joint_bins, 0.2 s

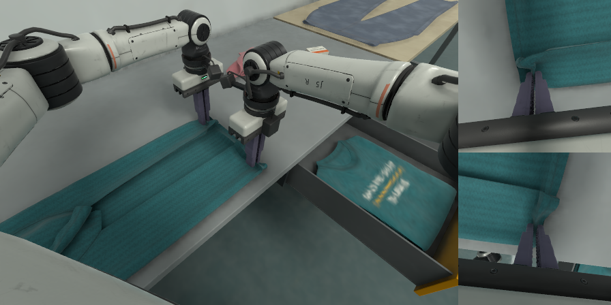R joints 93 -13 -108 50 -76 78 -1, 508 95 173, 1 0 -100, 88 -47 0, 7. L joints 85 30 -89 54 87 -85 -95, 611 279 173, 1 0 -100, -88 47 -1, 4. Torso joints 298. Base. Head 20 49. Camera 142 27 619, 62 23 -75, 34 -94 0

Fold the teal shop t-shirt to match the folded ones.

128 128 128 128 128 128 128 9 128 128 128 128 128 128 128 8 128 128 128 128 128 128
